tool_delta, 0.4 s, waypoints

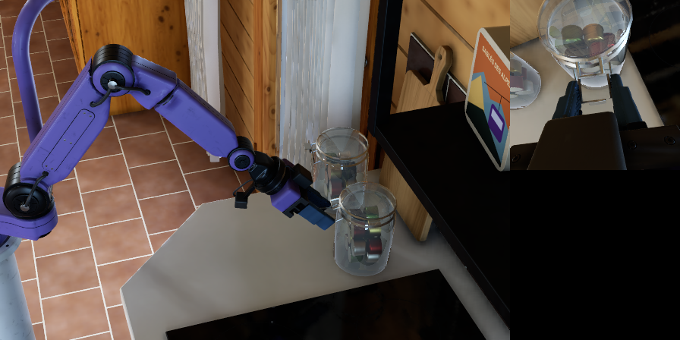R 124 1050 1203, 71 70 6, 9 0 -100, 38. Camera 1173, 0 62 79, 100 0 0

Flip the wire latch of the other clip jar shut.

R505500497500464500488
